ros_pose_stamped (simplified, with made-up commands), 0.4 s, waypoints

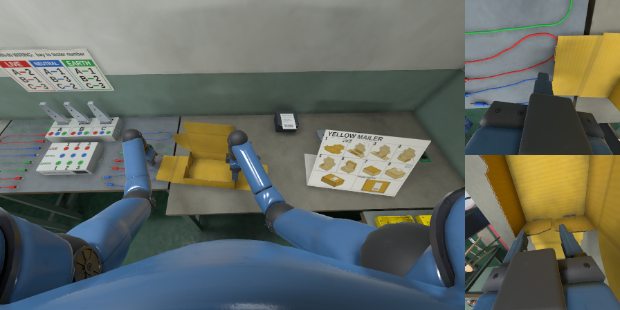R 477 -29 84, -12 2 -99, 98 -14 -12, 66. L 553 400 45, 1 1 -100, -29 -96 -1, 0. Base. Camera 92 -1 868, 52 -2 -85, -3 -100 0
right_pose: {position: {x: 0.4768, y: -0.0286, z: 0.0836}, orientation: {x: -0.753, y: -0.655, z: 0.038, w: 0.047}}
right_gripper: {position: 0.0659}
left_pose: {position: {x: 0.5534, y: 0.3997, z: 0.0451}, orientation: {x: -0.989, y: 0.146, z: -0.003, w: 0.003}}
left_gripper: {position: 0.0000}
base: {forward: 0.0000, left: 0.0000, turn_left: 0.000}

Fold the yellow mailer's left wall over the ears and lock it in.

right_pose: {position: {x: 0.4794, y: -0.0307, z: 0.0716}, orientation: {x: -0.754, y: -0.654, z: 0.042, w: 0.050}}
right_gripper: {position: 0.0675}
left_pose: {position: {x: 0.5523, y: 0.3950, z: 0.0204}, orientation: {x: -0.989, y: 0.146, z: -0.001, w: 0.003}}
left_gripper: {position: 0.0003}
base: {forward: -0.0001, left: 0.0000, turn_left: 0.000}
